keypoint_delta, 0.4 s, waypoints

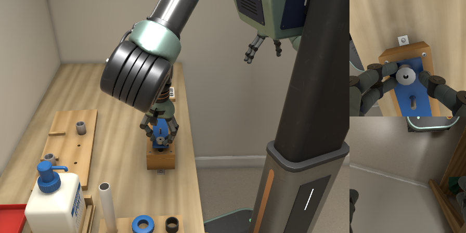R 367 563 1191, 0 100 0, -93 0 -38, 126, tips 0 -75 146, 12 74 147, -12 74 147. L -39 635 757, 0 100 0, -97 0 23, 27, tips 0 23 146, 12 -21 147, -12 -22 147. Base. Camera 751, 1 59 81, 100 -1 0

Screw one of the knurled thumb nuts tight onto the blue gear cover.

R500500500i500500500m500500500 L501500498509500459489500542t500500500i500501500m500500500 B500500500
